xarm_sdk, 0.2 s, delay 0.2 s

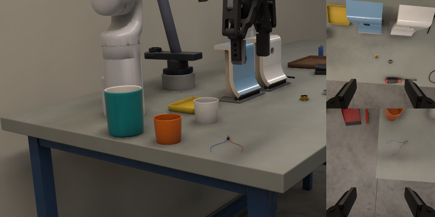R 480 -512 987, 0 0 -100, 0 100 0, 85. L 376 -5 1078, 0 0 -100, 0 100 0, 85. Camera 824 -1249 1092, -56 79 -23, 82 57 -5
right.set_servo_cartesian([479.8, -512.3, 986.6, -180.0, 0.0, -180.0])
right.set_gripper_position(849)
left.set_servo_cartesian([376.2, -5.0, 1077.5, -180.0, 0.0, -180.0])
left.set_gripper_position(850)

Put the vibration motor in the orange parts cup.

right.set_servo_cartesian([474.5, -506.7, 983.7, -180.0, 0.0, -172.5])
